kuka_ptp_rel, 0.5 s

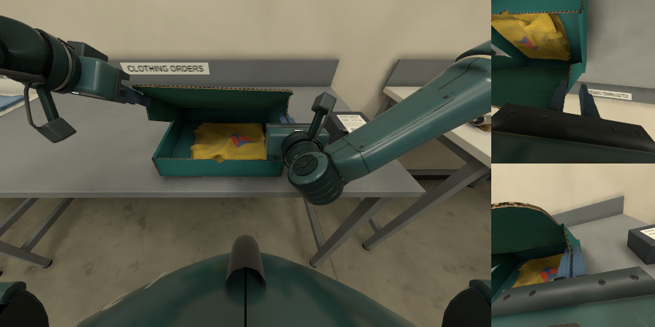R joints 123 24 -129 138 -164 94 130, 475 -92 149, 99 4 -11, 4 -100 -3, 2. L joints 120 71 -91 131 -101 71 48, 452 225 207, 72 -19 -66, 28 96 3, 25. Torso joints 272. Base. Head 0 45. Camera 110 0 362, 71 0 -71, 0 -100 0

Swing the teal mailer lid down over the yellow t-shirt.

R: GRIP(0.3)
L: PTP_REL {A1 1.08, A2 1.96, A3 1.52, A4 3.38, A5 1.68, A6 1.78, A7 1.07}
L: GRIP(34.7)
